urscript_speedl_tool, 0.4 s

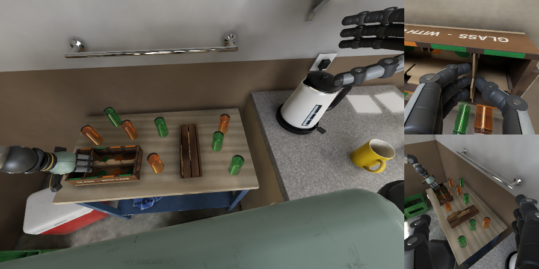R 264 162 286, -79 44 43, 45 -7 89, 126, tips 0 -75 145, 23 74 147, 0 74 147, -23 74 147. L -476 628 268, 14 94 33, -99 15 -2, 8, tips 0 15 144, 23 -11 147, 0 -11 147, -23 -10 146. Base. Camera 707, 0 83 55, 100 0 0

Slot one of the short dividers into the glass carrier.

speedl(in_tool([0.000, -0.001, 0.000, 0.00, 0.00, 0.00]), a=5) # right
rq_move(0) # right
set_thumb([0.000, 0.000, 0.000]) # right
set_index([0.000, 0.000, 0.000]) # right
set_middle([0.000, 0.000, 0.000]) # right
set_ring([0.000, 0.000, 0.000]) # right
speedl(in_tool([-0.040, -0.046, -0.116, 0.00, 0.00, 0.00]), a=5) # left
rq_move(211) # left
set_thumb([0.000, 0.013, 0.001]) # left
set_index([0.000, -0.018, 0.000]) # left
set_middle([0.000, -0.018, 0.000]) # left
set_ring([0.000, -0.016, 0.001]) # left
set_base([0.000, 0.000, 0.000])
